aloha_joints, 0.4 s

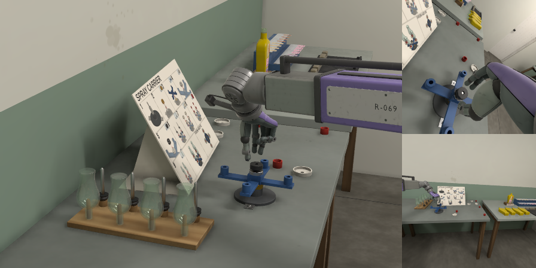R joints 27 83 114 -37 -77 84, 564 -378 130, 0 0 -100, -24 -97 0, 38, tips 15 22 122, 24 75 123, 6 74 123, -9 31 78, -18 32 70. Torso joints 701. Base. Camera 240 1141 720, 27 -90 -33, -95 -30 2
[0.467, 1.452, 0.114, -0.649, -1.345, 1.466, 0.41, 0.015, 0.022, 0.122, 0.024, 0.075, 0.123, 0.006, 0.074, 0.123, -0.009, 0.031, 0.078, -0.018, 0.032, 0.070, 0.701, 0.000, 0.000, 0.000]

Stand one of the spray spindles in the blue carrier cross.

[0.406, 1.452, 0.084, -0.621, -1.203, 1.263, 0.38, 0.015, 0.021, 0.122, 0.023, 0.074, 0.123, 0.006, 0.074, 0.123, -0.008, 0.032, 0.078, -0.018, 0.032, 0.071, 0.701, 0.000, 0.000, 0.000]
